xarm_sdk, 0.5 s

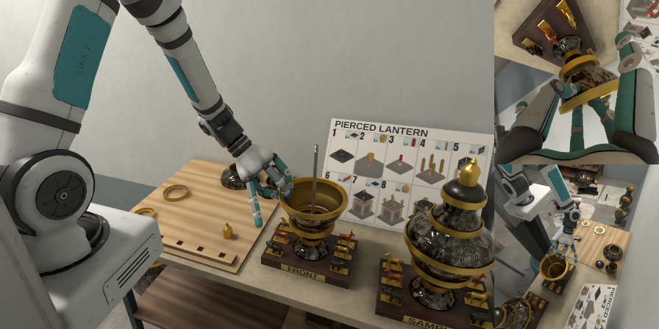R 470 -237 174, -3 -69 -73, -1 -73 69, 2, tips 0 -4 144, 89 -29 145, 6 10 145, -5 10 145, -100 -32 140. Base. Camera -187 -435 641, 80 36 -48, 38 -92 -5
arm.set_servo_cartesian([470.3, -237.0, 173.6, 136.6, 0.6, -1.7])
arm.set_gripper_position(11)
arm.move_thumb(0.0, -4.4, 143.6)
arm.move_index(88.5, -28.6, 145.5)
arm.move_middle(5.9, 10.3, 144.5)
arm.move_ring(-4.8, 9.7, 145.2)
arm.move_little(-99.6, -32.1, 140.3)
base.move(0.0, 0.0, 0.0)

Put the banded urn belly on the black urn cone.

arm.set_servo_cartesian([471.6, -235.7, 163.5, 135.3, 1.8, -1.7])
arm.set_gripper_position(78)
arm.move_thumb(0.0, 19.8, 124.3)
arm.move_index(88.5, -28.5, 145.5)
arm.move_middle(-7.0, -9.6, 127.7)
arm.move_ring(9.0, -11.6, 126.1)
arm.move_little(-99.8, -32.9, 139.8)
base.move(-0.1, 0.2, 0.0)
